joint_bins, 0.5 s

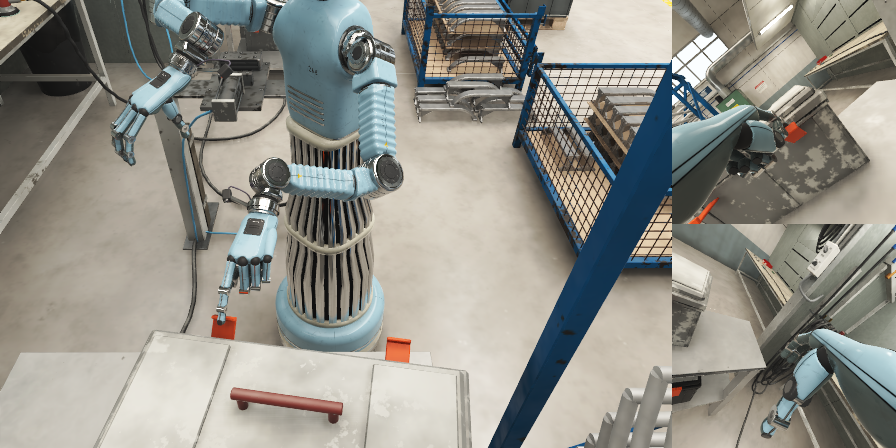R joints 104 31 -72 86 -121 85 -102, 592 87 411, 0 0 -100, 100 0 0, 108, tips 16 23 126, 25 155 127, 7 155 127, -11 156 122, -28 156 103. L joints 33 43 -11 93 -1 -75 53, 645 415 243, 21 16 -96, -78 -57 -27, 0, tips 35 -118 86, 32 -167 127, 6 -63 69, -9 -58 64, -21 -58 56. Torso joints 550. Camera 967 988 1012, -52 -52 -68, -70 71 0

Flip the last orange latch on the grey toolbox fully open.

128 128 128 128 128 128 128 255 128 128 128 128 128 128 128 128 128 128 128 128 128 128 128 112 121 124 136 114 132 138 0 128 128 128 129 128 128 128 128 128 128 128 128 128 128 128 128
